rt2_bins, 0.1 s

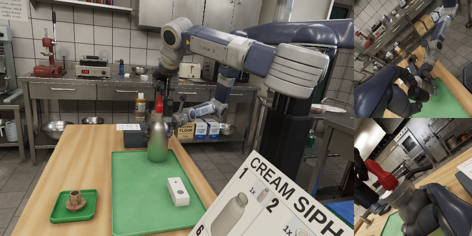R 482 21 957, 28 94 -18, 96 -28 2, 62, tips 16 10 124, 21 92 126, 5 84 125, -13 88 121, -27 96 106. L 464 53 1093, 0 1 -100, 5 100 1, 37, tips 15 -21 124, 24 -73 125, 6 -73 125, -10 -40 61, -22 -40 56. Base. Camera 664 758 1266, -30 -90 -30, -95 29 9

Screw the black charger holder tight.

0 128 128 128 128 128 128 129 128 128 128 128 128 128 128 128 128 128 128 128 128 128 128 128 128 128 128 128 164 157 128 128 128 128 128 128 128 128 128 128 128 129 128 128 129 128 128 128
